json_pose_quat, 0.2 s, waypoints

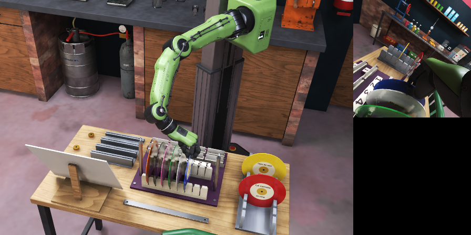R 345 -626 964, 13 11 -99, 82 54 17, 4, tips 14 37 124, 24 55 125, 6 56 125, -10 42 56. Base. Camera 1116 -1383 1956, -60 53 -60, 64 77 4
{"arm": {"position": [0.345, -0.626, 0.964], "rotation": [0.032, 0.471, 0.878, 0.079], "gripper": 0.004, "thumb": [0.014, 0.037, 0.124], "index": [0.024, 0.055, 0.125], "middle": [0.006, 0.056, 0.125], "ring": [-0.010, 0.042, 0.056]}, "base": [0.000, 0.000, 0.000]}

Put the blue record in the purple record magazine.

{"arm": {"position": [0.345, -0.627, 0.964], "rotation": [0.031, 0.471, 0.878, 0.079], "gripper": 0.012, "thumb": [0.015, 0.034, 0.124], "index": [0.024, 0.060, 0.125], "middle": [0.006, 0.061, 0.125], "ring": [-0.010, 0.041, 0.062]}}
